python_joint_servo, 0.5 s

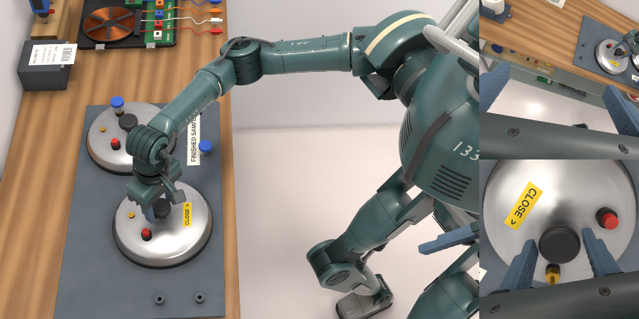R joints 76 34 -72 69 -104 95 -85, 571 -243 79, -1 1 -100, 89 46 0, 53. L joints 17 105 36 126 -60 74 35, 346 261 434, 66 -34 -67, -32 -93 17, 110. Torso joints 329. Base. Camera 710 434 1123, -26 -55 -80, -90 43 0
right.servo_j([1.326, 0.602, -1.257, 1.212, -1.811, 1.662, -1.480])
right.gripper.move(0.053)
left.servo_j([0.289, 1.836, 0.622, 2.194, -1.047, 1.293, 0.609])
left.gripper.move(0.110)
torso.move(0.329)
base.move(0.000, 0.000, 0.000)

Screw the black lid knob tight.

right.servo_j([1.327, 0.604, -1.259, 1.215, -1.810, 1.662, -1.528])
right.gripper.move(0.034)
